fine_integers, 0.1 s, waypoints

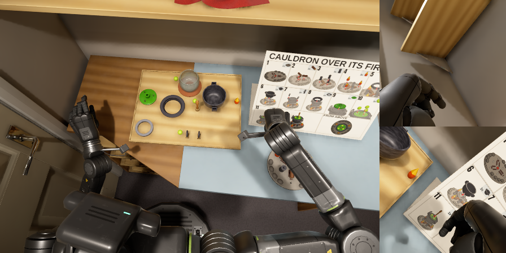R 447 -423 92, 0 -19 -98, 100 -6 1, 17, tips 15 25 124, 15 69 125, 6 43 75, -10 40 66, -21 39 60. L 521 213 154, 94 26 -24, -23 -9 -97, 22, tips 15 -21 124, 15 -72 125, 7 -43 74, -10 -40 66, -22 -39 60. Base. Camera 120 -179 927, 37 4 -93, 1 -100 -4
44723,-42327,9198,21795,20607,-1962,1661,1502,2456,12418,1523,6909,12530,642,4323,7460,-975,4026,6610,-2082,3884,5966,52101,21274,15411,-15431,11432,-9253,2192,1463,-2084,12405,1511,-7231,12531,660,-4321,7403,-1009,-4000,6613,-2152,-3928,5954,0,0,0

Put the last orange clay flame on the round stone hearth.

49168,-36140,10047,20345,19921,-3797,1637,1524,2524,12431,1512,6910,12531,636,4332,7489,-960,4034,6570,-2116,3870,5859,52080,21262,15445,-15448,11528,-9184,2238,1478,-2171,12380,1492,-7225,12529,658,-4329,7420,-1015,-4003,6540,-2089,-3934,5903,16,16,-2
